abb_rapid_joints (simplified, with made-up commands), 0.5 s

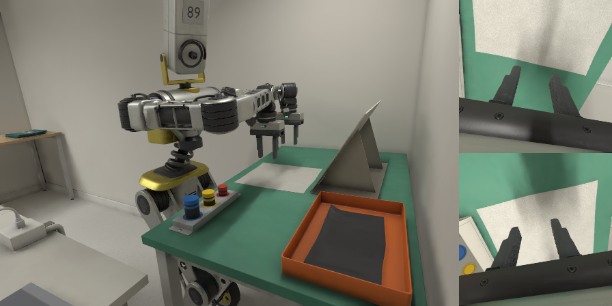R joints 89 -5 -85 96 -90 95 6, 308 108 118, 0 0 -100, -100 -9 0, 45. L joints 103 89 -97 135 -86 94 -38, 288 327 119, 0 0 -100, -100 -10 0, 43. Torso joints 349. Base. Camera 757 -666 366, -61 75 -25, 79 61 -7
T_ROB_R: MoveAbsJ [88.7,-4.7,-84.5,96.4,-90.4,95.5,5.7], v10, fine, tool0;
T_ROB_R: g_MoveTo 44.8;
T_ROB_L: MoveAbsJ [103.4,89.3,-97.5,135.1,-85.6,93.9,-38.4], v10, fine, tool0;
T_ROB_L: g_MoveTo 43.5;
Set_torso [348.8];
Set_base [0.0,0.0,0.0];

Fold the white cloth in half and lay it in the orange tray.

T_ROB_R: MoveAbsJ [81.8,-4.2,-92.9,96.2,-98.5,88.2,4.2], v200, fine, tool0;
T_ROB_L: MoveAbsJ [92.1,88.3,-104.7,133.9,-98.7,80.8,-37.2], v200, fine, tool0;
